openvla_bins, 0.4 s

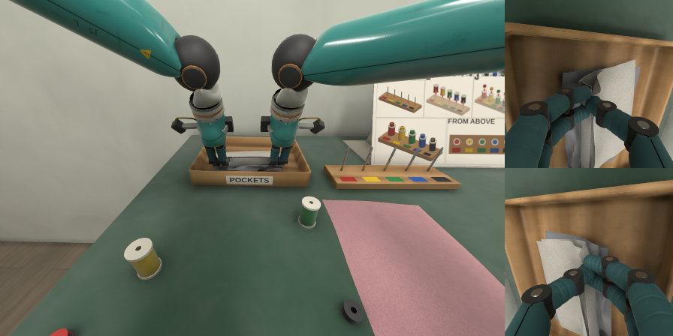R 62 -29 447, -1 52 85, -1 85 -52, 0, tips 0 -2 145, 12 3 146, -12 4 147. L -80 -29 449, 2 53 85, 1 -85 53, 0, tips 0 5 146, 12 -6 147, -12 -5 147. Base. Head 3 32. Camera 259, 0 -85 -53

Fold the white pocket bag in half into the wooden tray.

128 129 126 128 128 128 0 128 128 128 128 128 128 128 128 128 128 129 126 128 128 128 0 128 128 128 128 128 128 128 128 128 128 128 128 128 128
